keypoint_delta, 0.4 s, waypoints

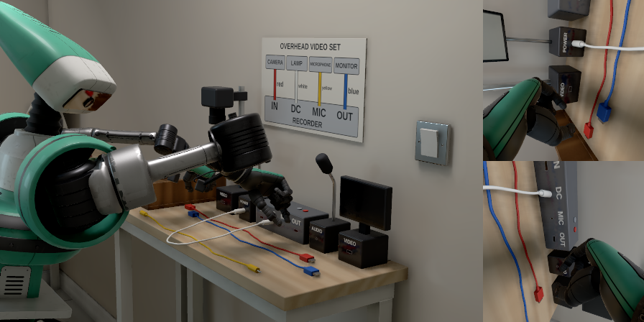R 97 413 1519, 53 75 -40, 58 3 82, 11, tips 16 28 123, 16 65 124, 6 43 74, -10 40 65, -21 39 59. L -118 415 1855, -15 74 65, -98 -4 -17, 16, tips 15 -25 124, 15 -69 125, 6 -43 74, -10 -40 66, -21 -39 60. Base. Camera 1351, 0 18 98, 100 0 0

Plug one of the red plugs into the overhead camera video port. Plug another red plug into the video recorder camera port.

R546523490453484452483482445t499494501i499505501m500500501r500500500l500500501 L513522538446484483445481511t500502500i500499500m500500500r500500500l500500499
